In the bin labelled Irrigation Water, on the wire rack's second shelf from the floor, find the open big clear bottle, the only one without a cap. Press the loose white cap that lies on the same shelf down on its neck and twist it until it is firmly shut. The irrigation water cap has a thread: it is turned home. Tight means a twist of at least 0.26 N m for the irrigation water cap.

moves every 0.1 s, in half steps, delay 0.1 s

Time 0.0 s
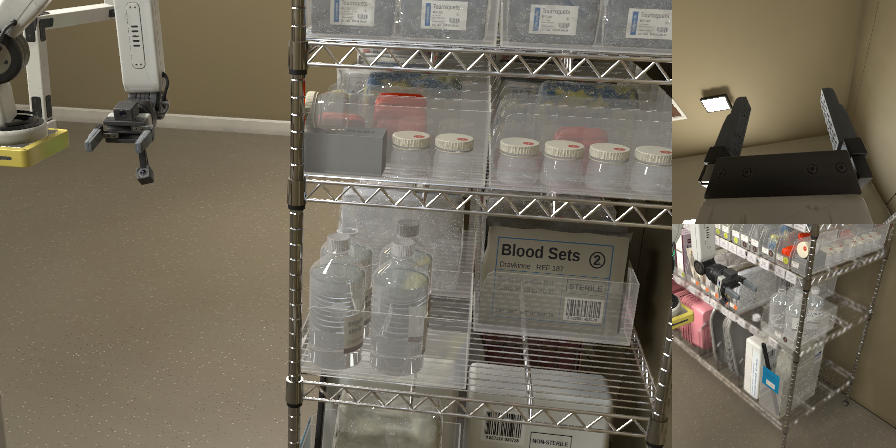C519 R415584578493514401600498492068

hold
R500510503504504498500
R498528509511508499500
R498550516520514498500
R499568524529520495500
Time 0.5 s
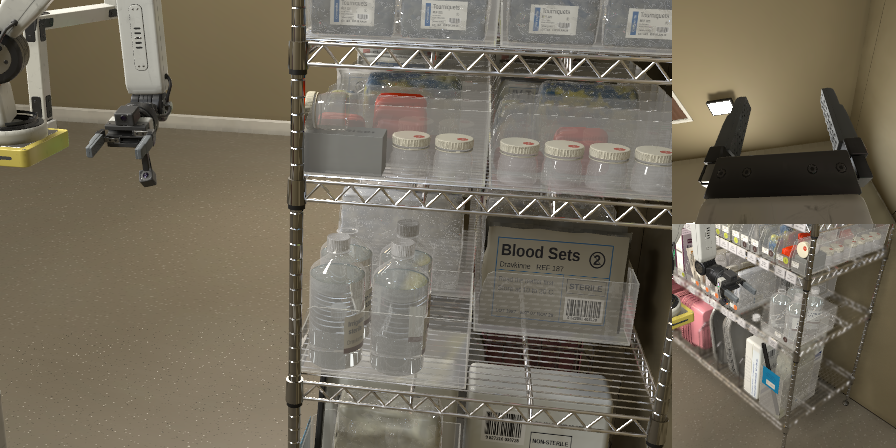C519 R415590580487522403599498486068

R501590538539528489500
R506608555547534486500
R513618568551536484500
R521618577552536479500
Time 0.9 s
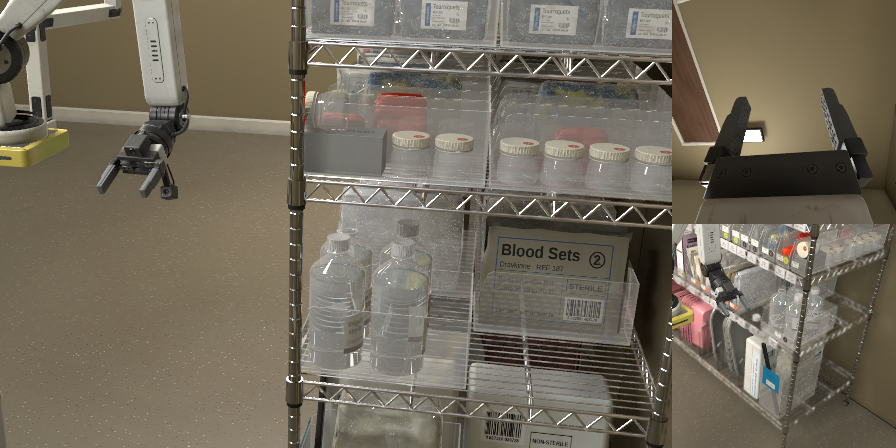C519 R416612590470552420593497463068

R532612583551536474500
R543606589548534471500
R554602590545534469500
R563596592544534466500
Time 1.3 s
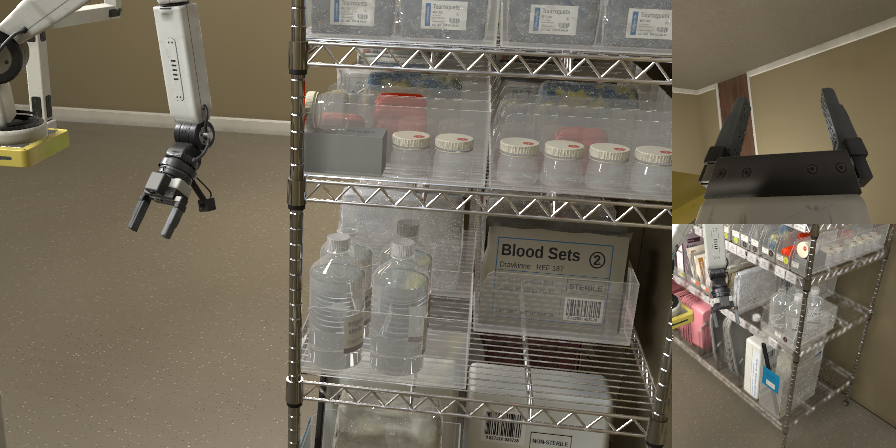C519 R425635609468581451580496440068

R574586590542534462500
R585580586541534461500
R594572581537536458500
R602564574534536456500
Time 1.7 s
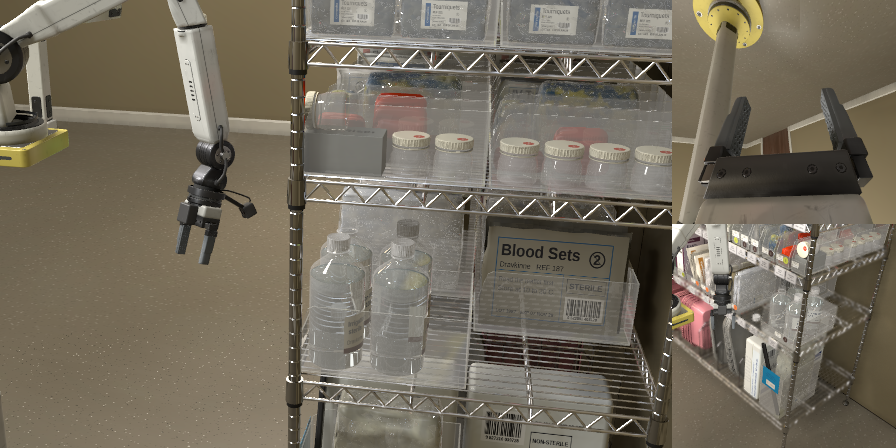C519 R442652627485597484561496421068

R602552564530534455500
R598540550526530457500
R595532541522530459500
R600528532519532456500
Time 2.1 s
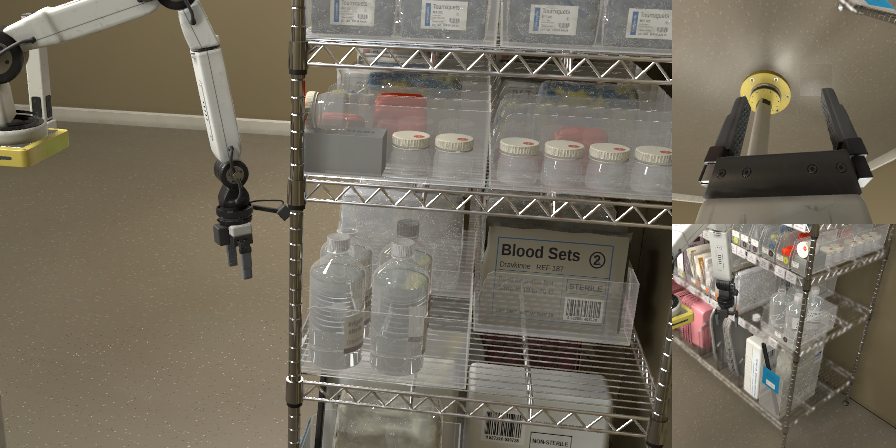C519 R463661638515599502539497408068

R606524524517534452500
R607516512514538450500
R603510501512538449500
R589504490509534456500
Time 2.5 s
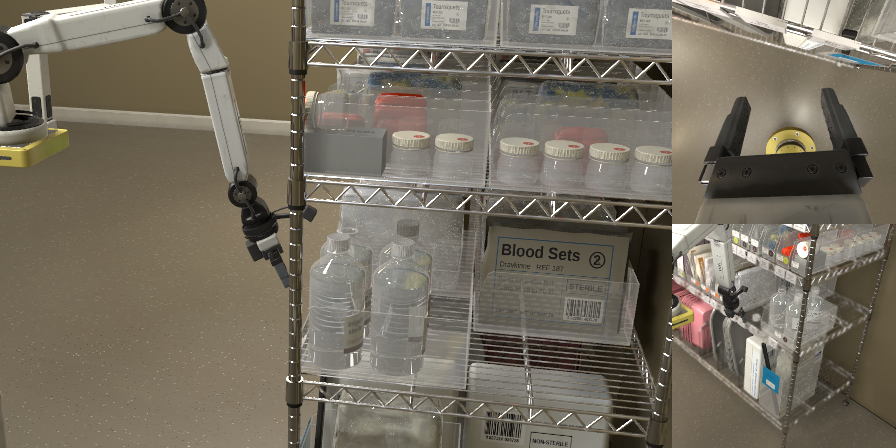C519 R488666641553585503509498400068

R569500486505528464500
R549498485502522471500
R531498489502516478500
R516496492
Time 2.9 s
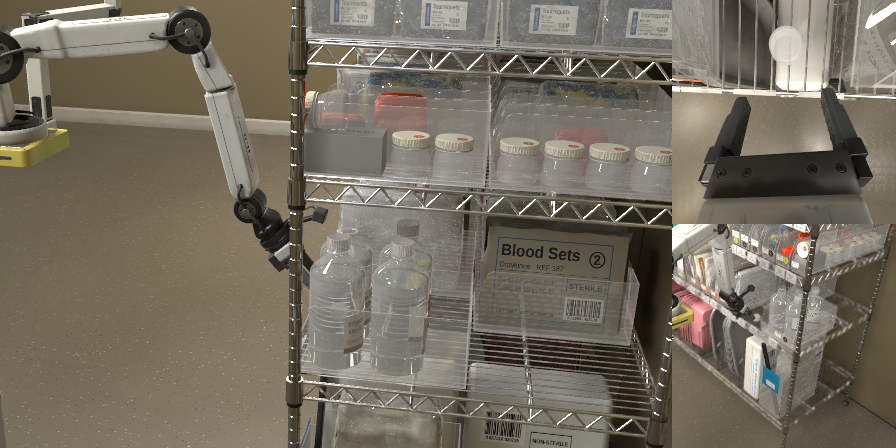C519 R497665638567574496494500400068

R505498496500504497500
R501500498
R499502502500500500500
hold
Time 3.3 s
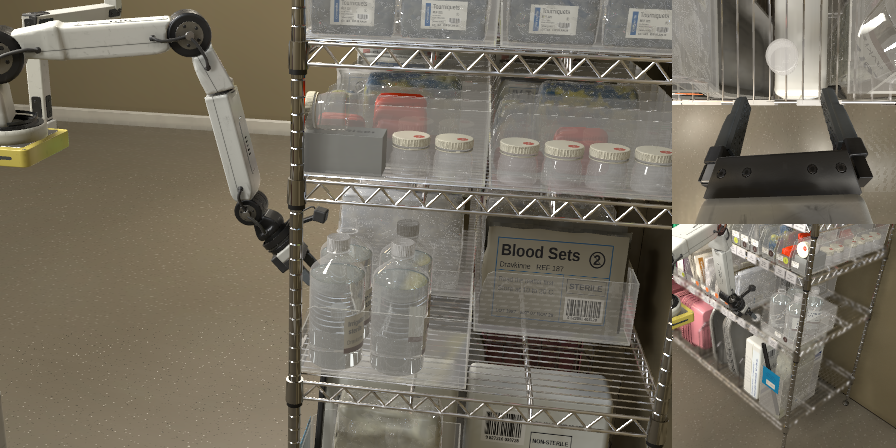C519 R498665638568573495493500400068

hold
R504502498501500493500
R508506499499500484500
R514510501498500476500
R517512501498498470500
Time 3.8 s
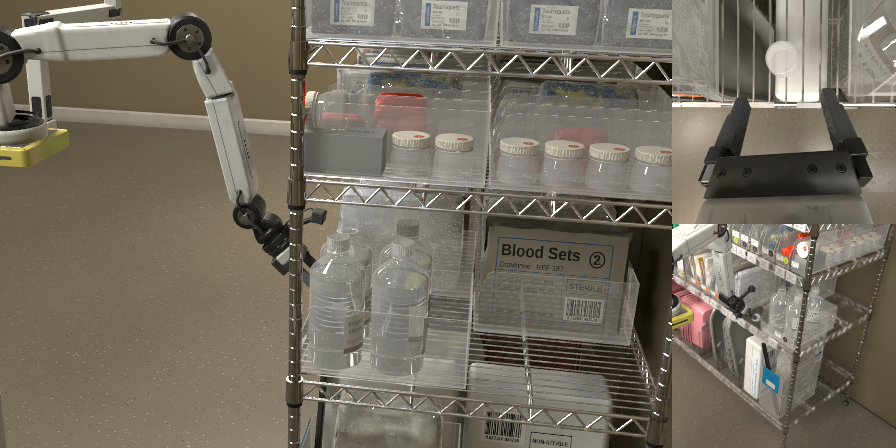C519 R499666638573568495493500400068

R518512499497498468500
R518512499499500466500
R520512500499500466500
R518512499499500466500
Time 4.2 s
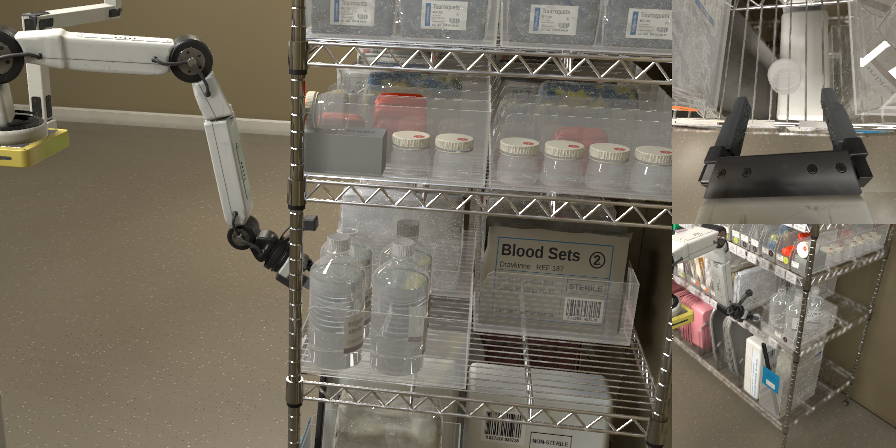C519 R503669638587549494493500400068

R521512499498500470500
R523512500498500473500
R528512499499500479500
R530512498498500483500
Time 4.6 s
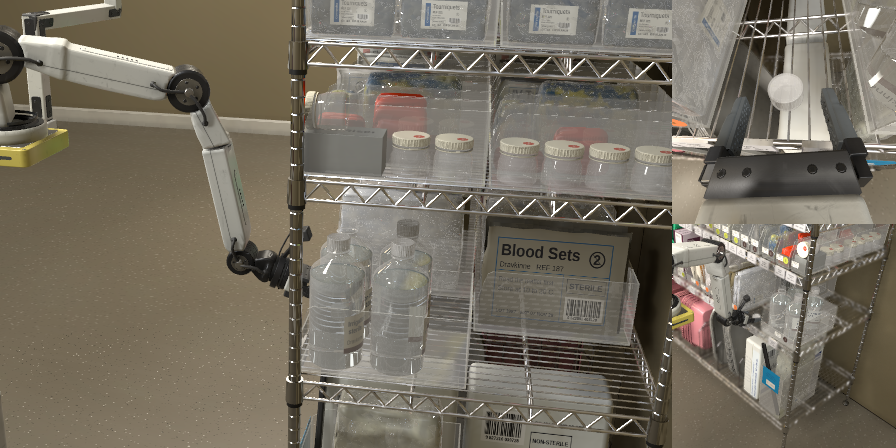C519 R507671638595529494493500400068

R528510496500500487500
R520508498499500492500
R511504499
hold
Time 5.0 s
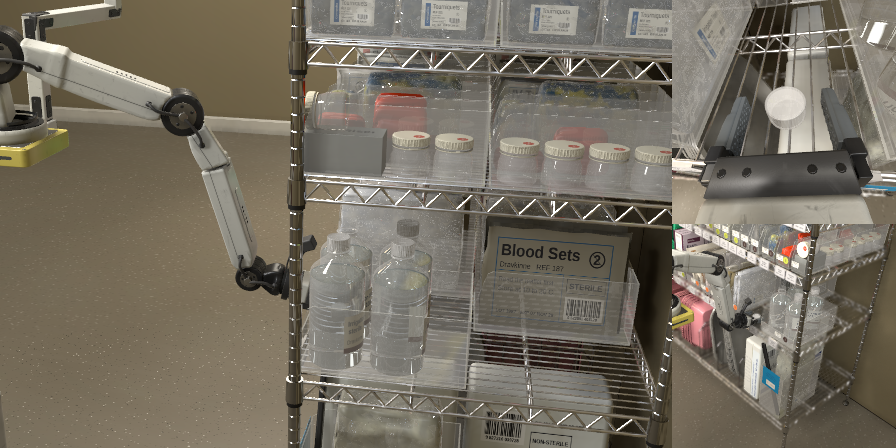C519 R513673637598521493493500400068

hold
R500502500500500500460
R500500500501500498460
R500500500500500500460
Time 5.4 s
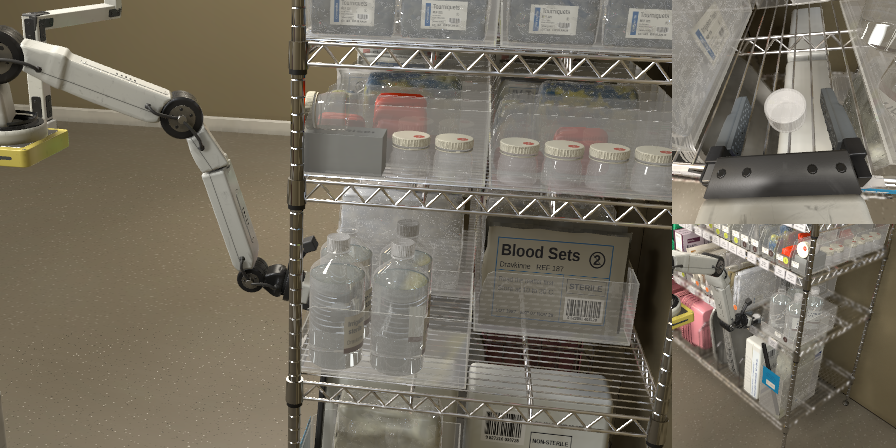C519 R513673637598521493493500400046

R500500500500500500463
hold
hold
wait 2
R494486501
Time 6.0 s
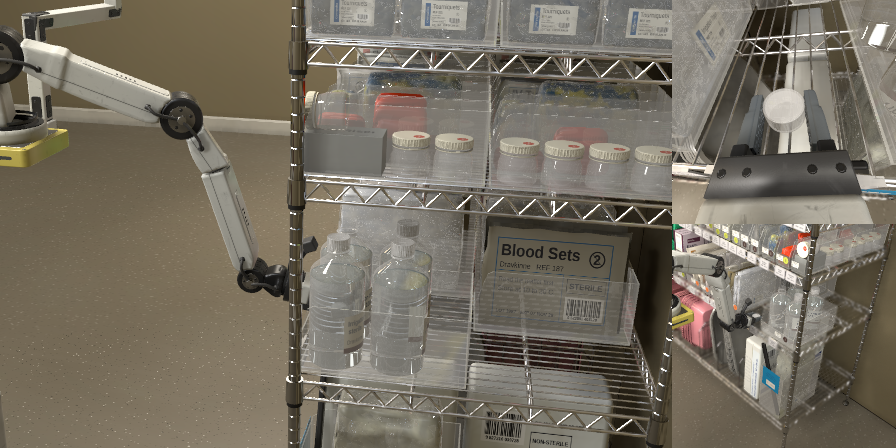C519 R513673637598521493493500400037

R492470501500498500500
R490452500500494500500
R487438497500492500500
R486418495500486500500
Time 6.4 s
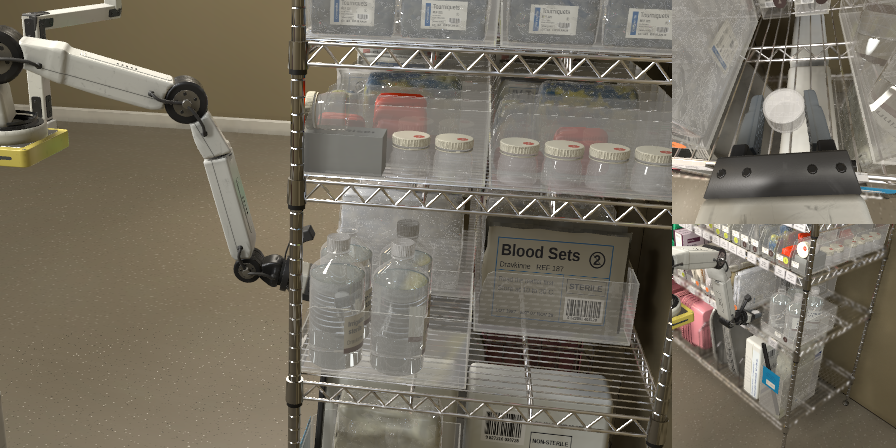C519 R511664637598521497497500400037

R488404493500480500500
R489398489500476500500
R488400483500474500500
R492404471501474498500
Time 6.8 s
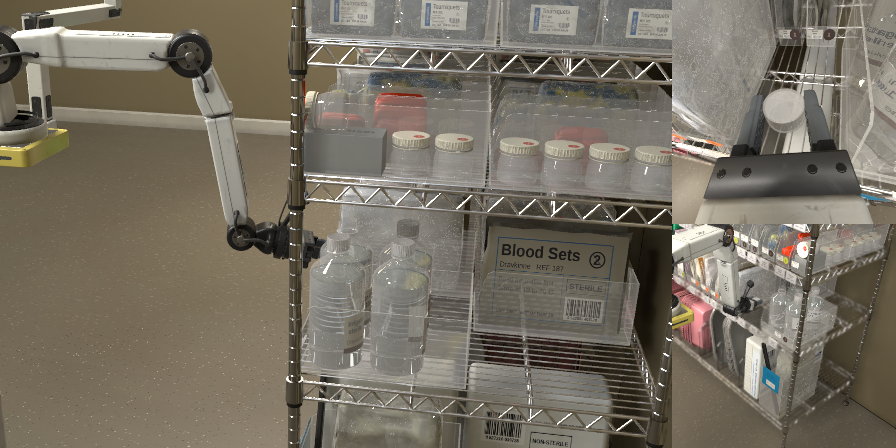C519 R508643635597521513513500401037

R496410459501474498500
R499414449500474500500
R501418443500474500500
R502426436500472500500
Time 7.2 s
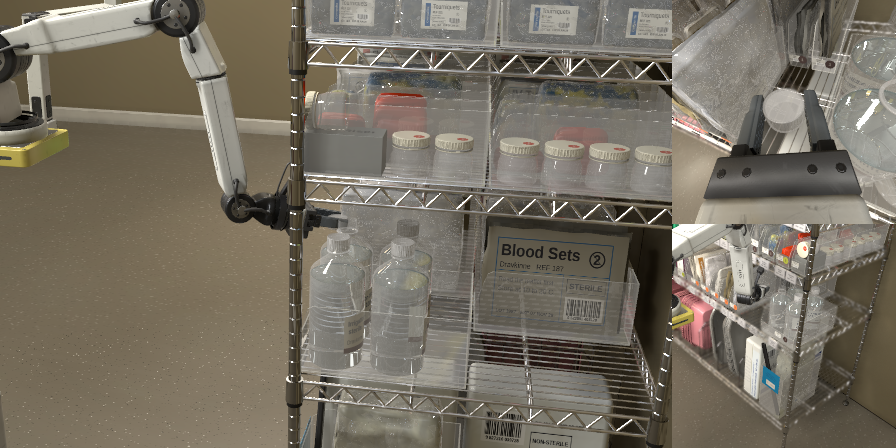C519 R507625625593521530531500405037

R504440430500472500500
R508464431500474500500
R510488435500476500500
R508500448500482500500
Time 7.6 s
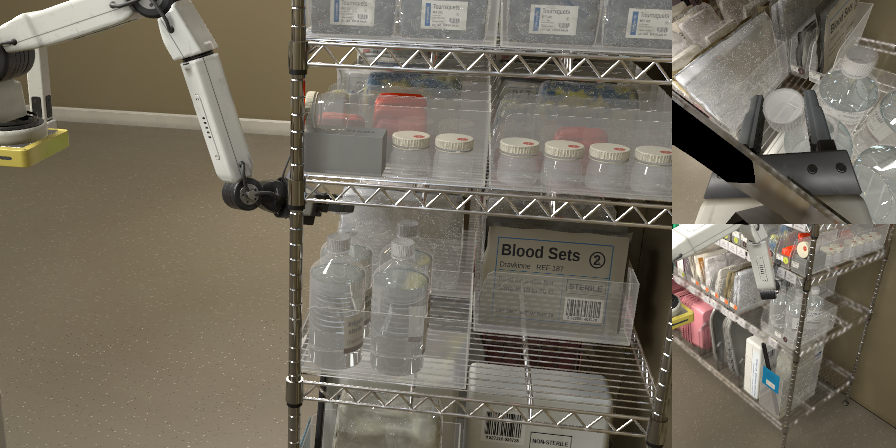C519 R509617610585521548549500413037

R505500464500488500500
R503500482500494500500
R502502494
hold
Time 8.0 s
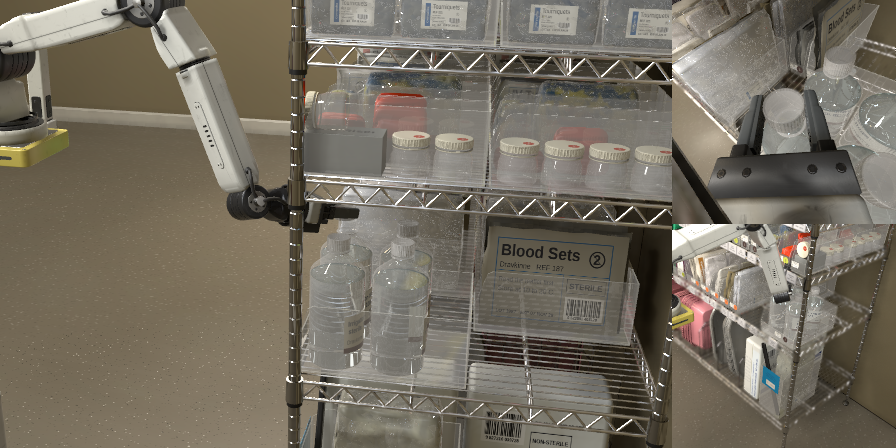C519 R509617605583521552553500416037

hold
R506500502
R510500503
hold
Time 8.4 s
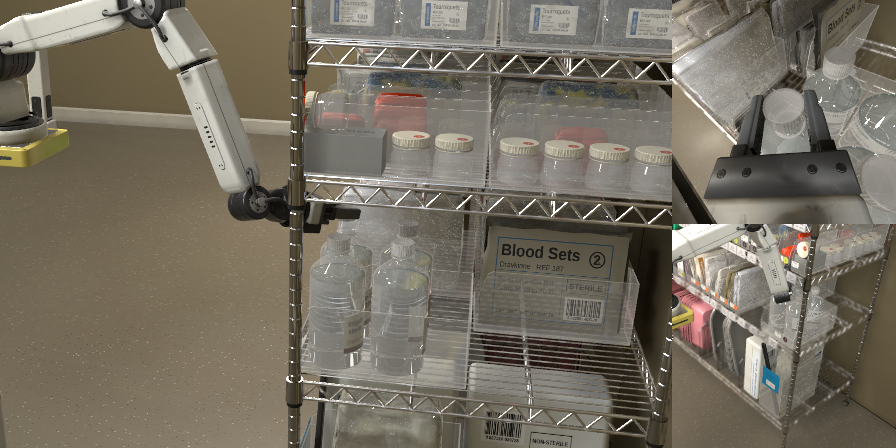C519 R511617605583521552553500415037

hold
hold
R500502500
R500504500
R500508500
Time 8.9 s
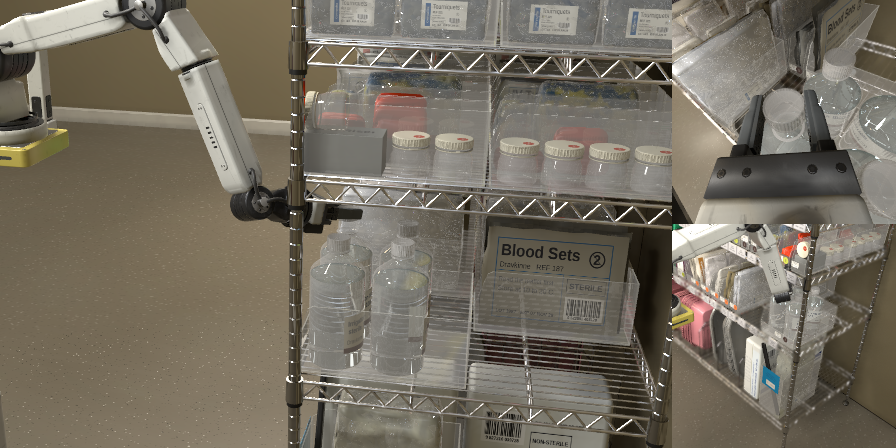C519 R511617605583521552553500415037

R500510500
R500512500
R500512500
R500512500
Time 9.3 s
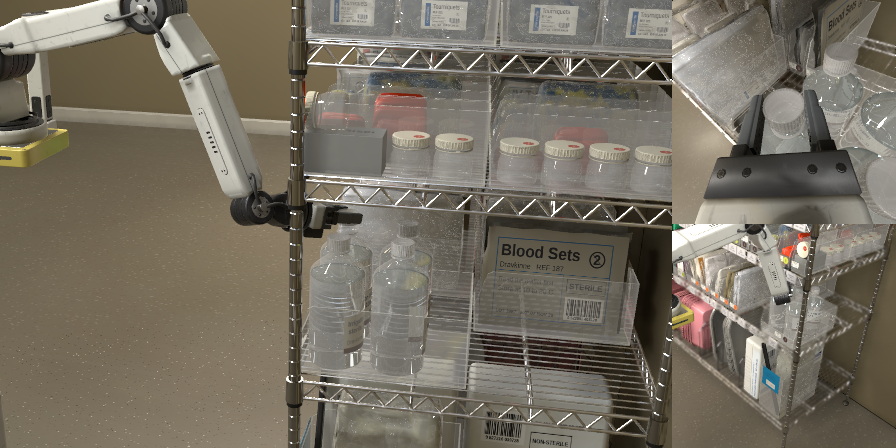C519 R511620605583521552553500415037

R500510500
R500510500
R500510500
R500500500500500500500
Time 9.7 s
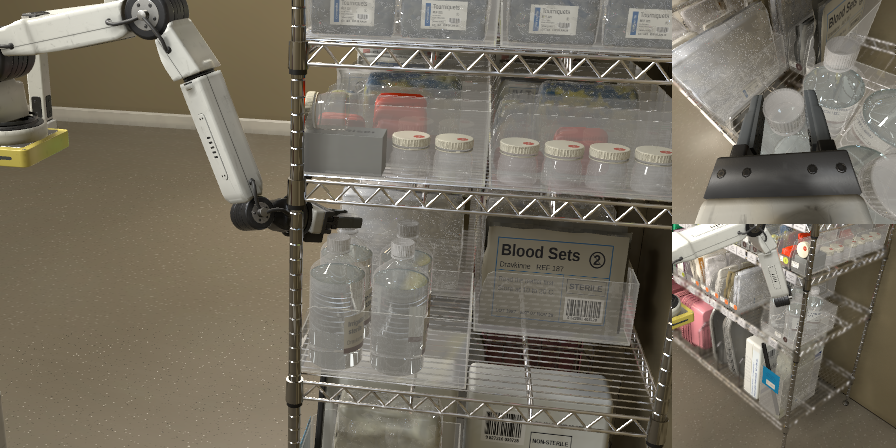C519 R511621605583520552553500415037

hold
hold
hold
hold
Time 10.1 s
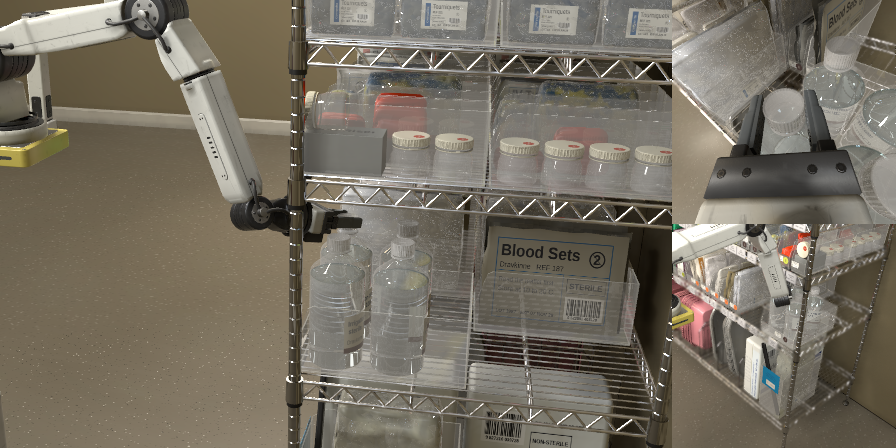C519 R511621605583521552553500415037

hold
R500504500500514500500
R500506500500528500500
R501508498499542502500
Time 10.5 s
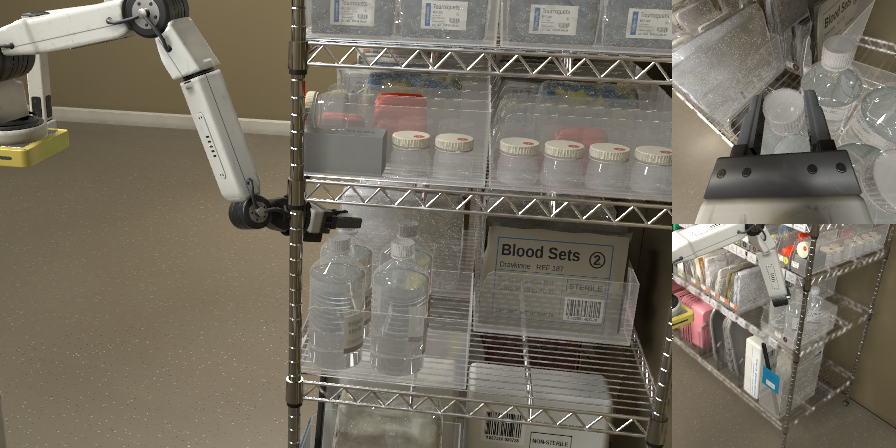C519 R511621605587520544545500411037

R500510497502550501500
R500510497502554501500
R500510497500556503500
R498510496500556503500
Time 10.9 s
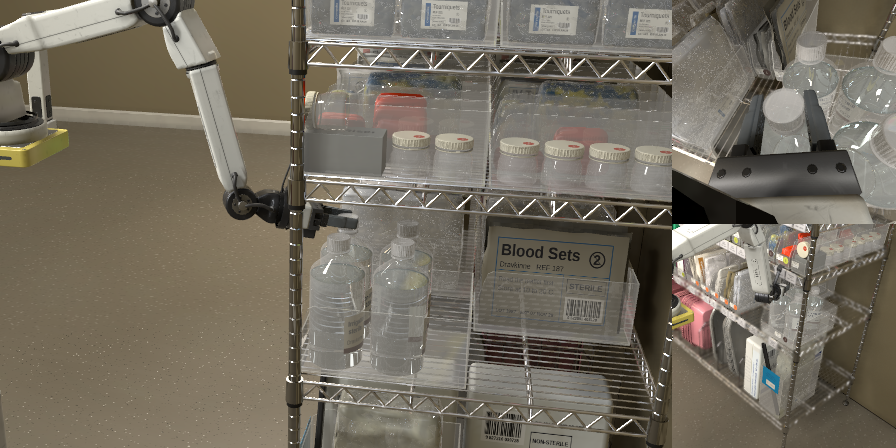C519 R511621604597520509509500400037

R498510496502554501500
R497510498500554500500
R497510498502554501500
R497510498502554501500
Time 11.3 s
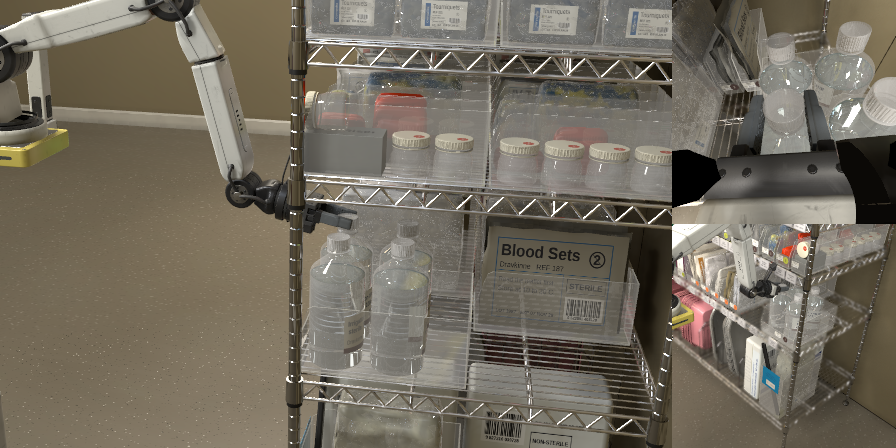C519 R511621603594520471470500404037

R497510498502556501500
R495510496502556501500
R495510496500556500500
R495510496500558500500
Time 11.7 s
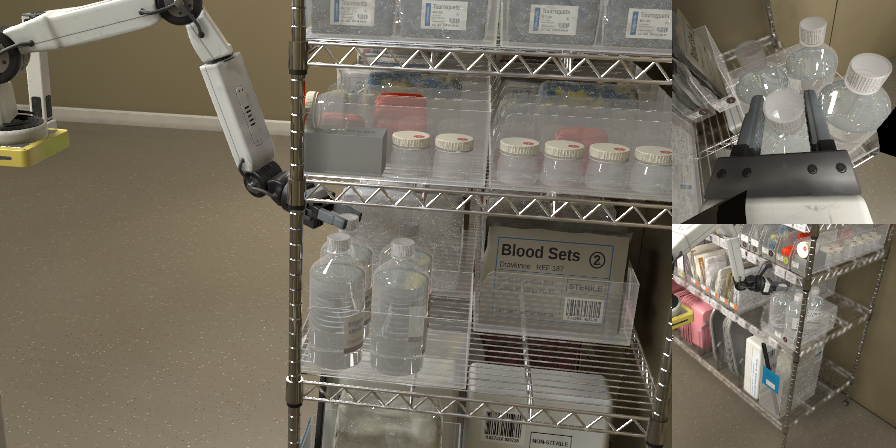C519 R510621602575520437435499424037

R497510498500558500500
R496506499500550500500
R497504500503536500522
R500502500501518498500
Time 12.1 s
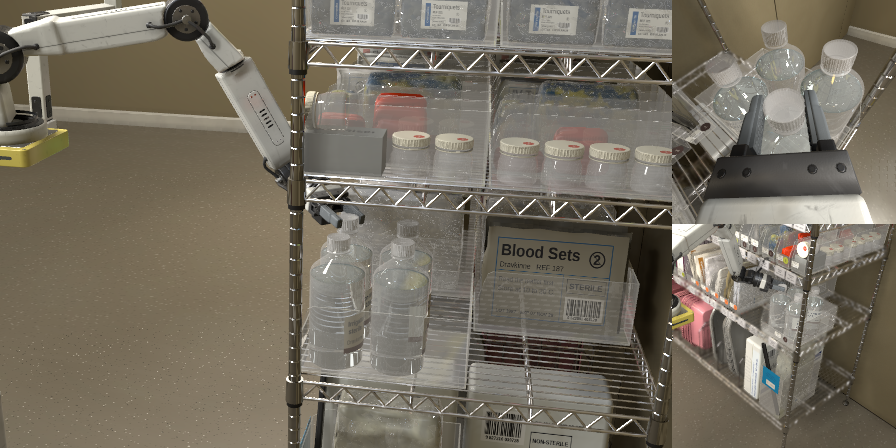C519 R510622602548521415413499451043

R500500500500506500500
R500500500500502500500
R501500498500496500500
R504500498500480500500
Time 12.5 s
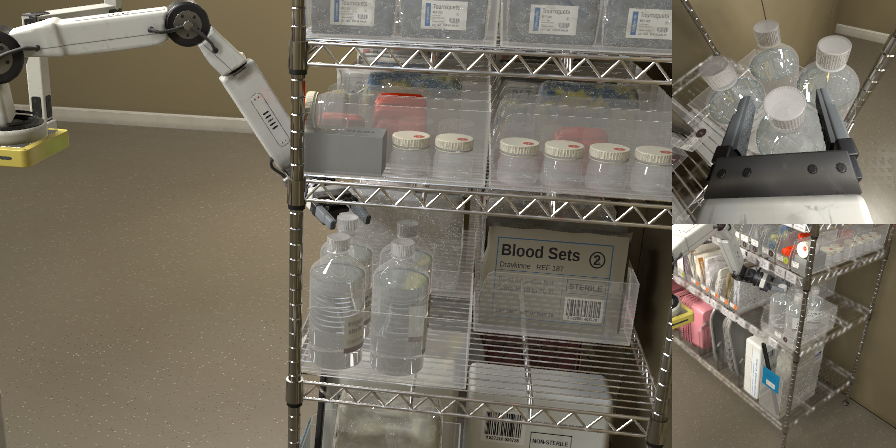C519 R510622602547521414412499452059

R506498499500464500500
R504500501500452500500
R505500504500444500500
R505500504500442500500
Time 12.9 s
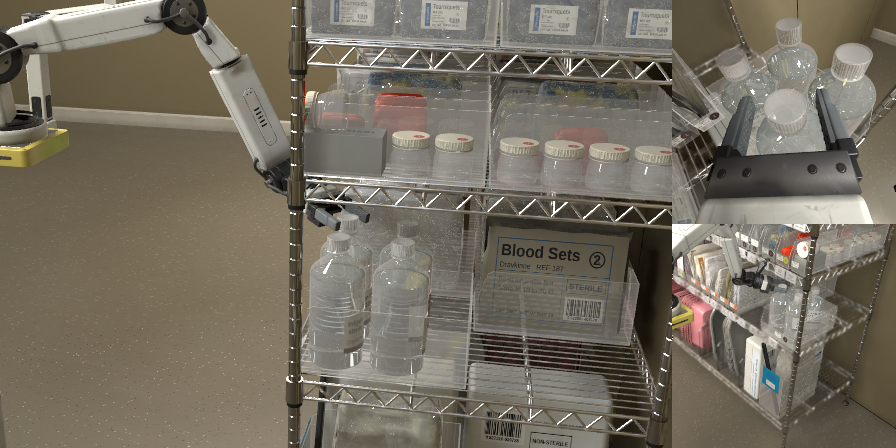C519 R511622602572521433432499427059

R504500505502444501500
R502500507502444501500
R502500507501444498500
R502502507501444498500
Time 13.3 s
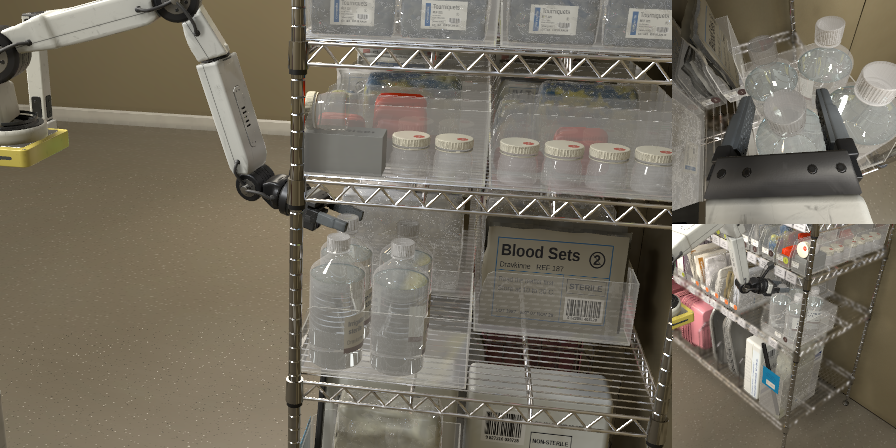C519 R511622603592521467467500406059

R502500507500446500500
R501498506500446500500
R499500507500444500500
R499500507500444500500
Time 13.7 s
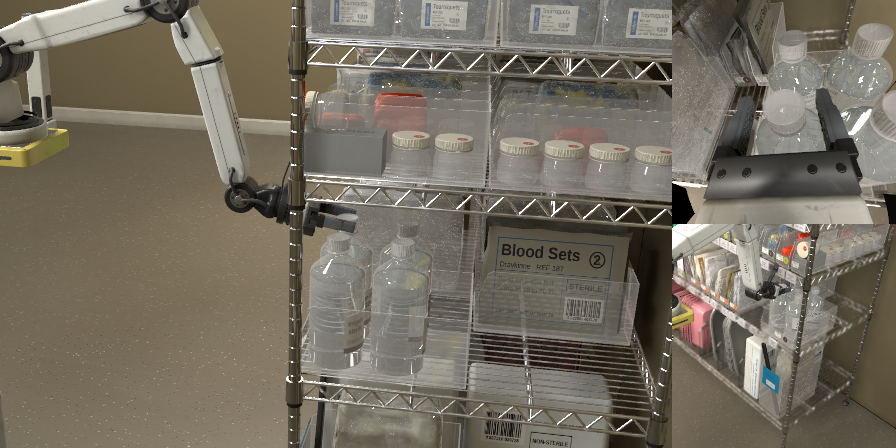C519 R512621604598521505505500400059

R499502507500444500500
R498500506500446500500
R496500505500450500500
R498500503500464500460
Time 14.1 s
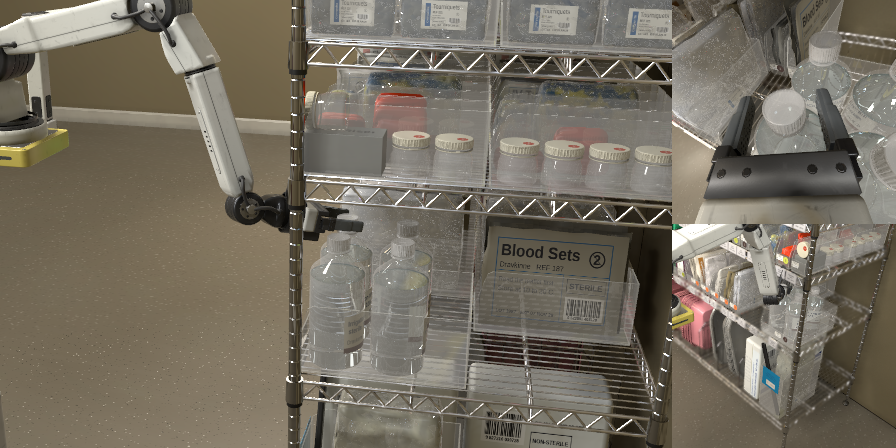C519 R511622605589521541542500409059

R499500502500482500460
R499500502500494500460
R499500502500500500490
R500502500500508500490
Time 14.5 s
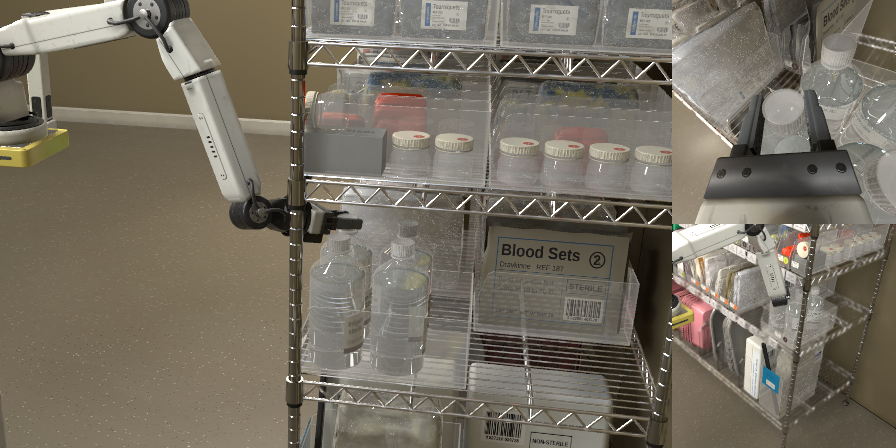C519 R511622606585521548549500413037

R500504500500520500490
R501504498500532500500
R501506498500544500500
R501506496500552500500
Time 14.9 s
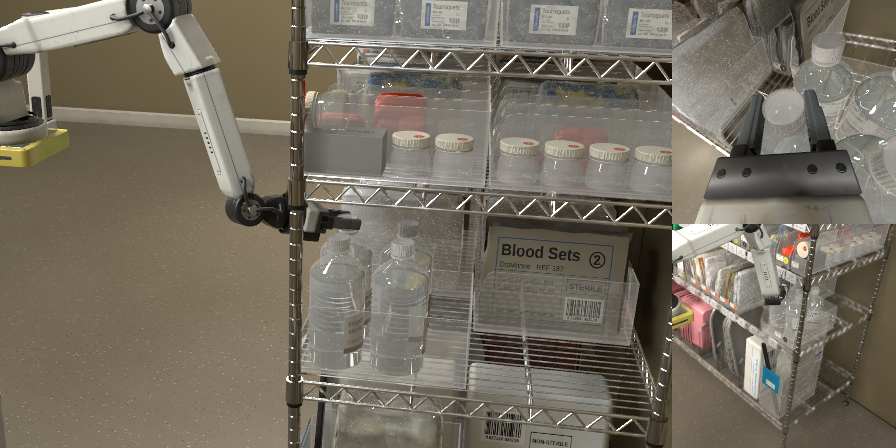C519 R511622605593521529530500404037

R501506496500556500500
R498506496499556502500
R498506496499556502500
R498506496500556500500
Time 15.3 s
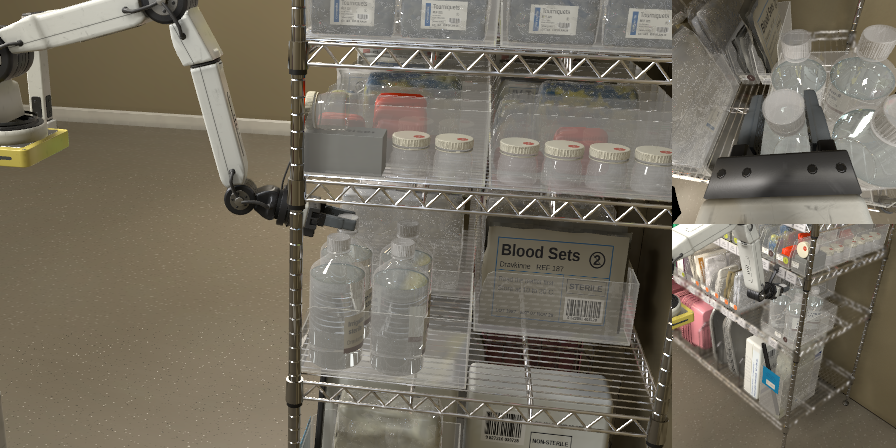C519 R511622604597521490490500400037

R498506496499554502500
R498506496499554502500
R496506495499556502500
R495506496499558502500
